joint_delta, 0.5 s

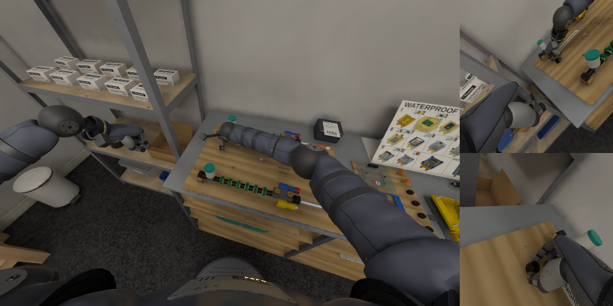R joints 69 0 -89 50 45 -49 50, 675 61 29, 0 0 -100, 97 26 0, 10, tips 15 29 124, 16 65 125, 7 44 71, -10 40 63, -21 39 56. L joints 35 78 -32 117 81 -61 3, 482 331 211, 0 0 -100, -87 50 0, 0, tips 35 -65 102, 21 -42 64, 5 -40 64, -10 -37 59, -22 -37 55. Torso joints 782. Base. Head 2 50. Camera 127 3 629, 64 2 -77, 3 -100 0

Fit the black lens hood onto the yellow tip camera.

R543526511567523445506490t501512497i502489497m500500495r500500496l500501497 L498500499500499503500500t500499500i500500500m500500500r500500500l501500500 T502 B500500500 E501500
